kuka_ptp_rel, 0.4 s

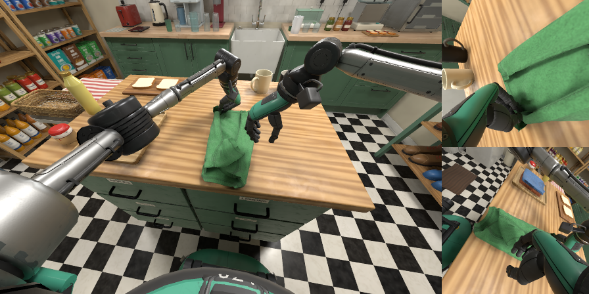R joints 98 44 -86 108 99 -71 -14, 439 -61 1000, -5 -22 -97, 21 95 -22, 26, tips 15 26 125, 21 67 125, 4 67 125, -13 68 122, -28 70 109. L joints 81 9 -64 50 50 -80 -38, 666 94 927, 15 58 -80, -42 77 48, 0, tips 15 -37 124, 22 -50 126, 3 -45 125, -12 -47 122, -28 -88 109. Torso joints 258. Base. Head 9 43. Camera 129 12 1307, 64 11 -76, 15 -99 -2

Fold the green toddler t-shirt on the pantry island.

L: PTP_REL {A1 0.17, A2 -0.82, A3 -0.37, A4 -0.85, A5 -0.36, A6 0.20, A7 -0.35}
